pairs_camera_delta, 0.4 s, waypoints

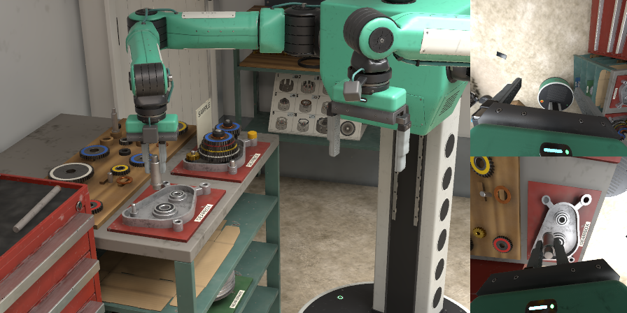R -181 24 1775, 3 91 41, 100 -1 -4, 23. L 219 -2 1306, 3 91 40, -81 -21 55, 110. Base. Camera 836, -3 -92 -40

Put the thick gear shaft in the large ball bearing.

R: position x=+21 y=+29 z=-34 rotation rx=-0.2 ry=-0.1 rz=+0.0 grip=-23 | L: position x=+1 y=+0 z=+0 rotation rx=+0.0 ry=+0.0 rz=+0.1 | base forward=+0 left=+0 turn_left=+0.0
